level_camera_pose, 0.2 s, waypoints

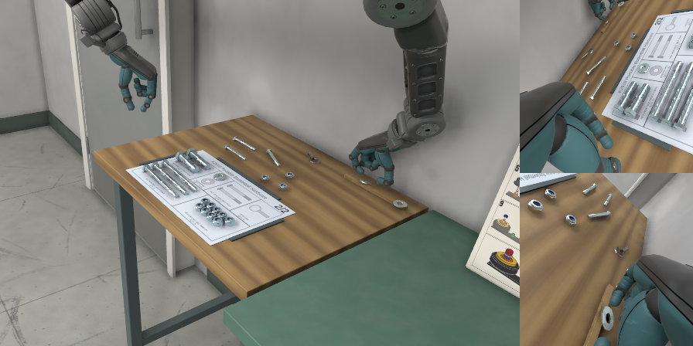R 280 541 1037, 9 99 7, -61 0 79, 25, tips 17 19 106, 17 75 108, 7 43 74, -10 40 66. L -265 439 1163, -9 100 0, -99 -9 -6, 4, tips 15 -33 124, 16 -61 126, 6 -44 74, -10 -40 66. Base. Camera 568, 3 46 89, 100 -5 0
R570635509509599507439500579025t500500500i500500500m500500500r500500500 L434610541491600500401491494004t500500500i500500500m500500500r500500500 B500500500

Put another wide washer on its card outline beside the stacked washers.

R571633511509599508439500579025t500499501r500500499 Li500501500m500501500r500499499
